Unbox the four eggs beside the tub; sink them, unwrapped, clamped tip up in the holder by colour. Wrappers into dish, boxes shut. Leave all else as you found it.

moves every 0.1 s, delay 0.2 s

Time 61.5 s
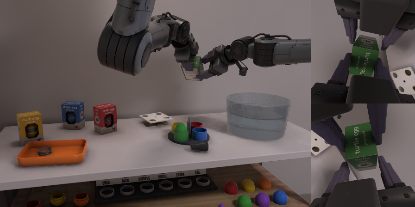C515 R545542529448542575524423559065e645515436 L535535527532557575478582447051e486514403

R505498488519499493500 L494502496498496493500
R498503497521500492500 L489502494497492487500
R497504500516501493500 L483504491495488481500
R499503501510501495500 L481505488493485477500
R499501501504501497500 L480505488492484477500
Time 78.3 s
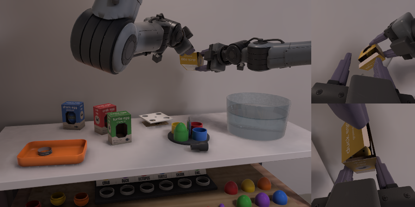C515 R544535536452523585512406532048e642515438 L530516515536524590556571458051e479510380

R501483504509500496500 L505490515475485476497
R501484504509500496500 L506492517476485478500
R501486503508500497500 L506493516477487481497
R501489503507500498500 L505495513480491486500
R500493503505500498500 L504499509485494491497
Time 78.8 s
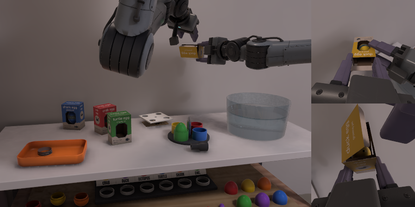C515 R544526538454510588505401514048e642515440 L532510523530549581588518456042e487514397

R500497501504500498500 L503510504490497497500
L501518500494499500497
R500500499502500499500 L499518496499500500500
L497514492505500498497
R500500499502500500500 L497511489512501495500e489502452
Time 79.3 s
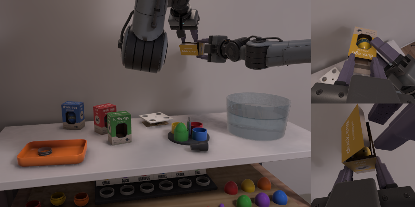C515 R545523539454505589502400507048e643515442 L533514526530562573593500462036e495515413

R500501499 L496511488517500493497
R500501500501500499500 L496513493518499493500
L498515499516500494497
R500499501501500500500 L501515504511500496500
L502512506507499497497
